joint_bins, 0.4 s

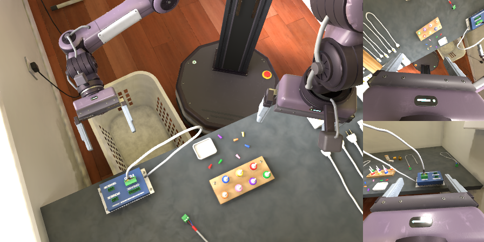R joints 13 5 48 72 -82 -17 173, 571 -309 872, 79 57 -20, 59 -81 0, 110. L joints 129 13 -124 82 -73 40 153, 541 88 1109, 0 0 -100, 0 -100 0, 110. Torso joints 749. Camera 791 -72 1652, -36 -8 -93, -20 98 0

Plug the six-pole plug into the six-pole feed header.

done
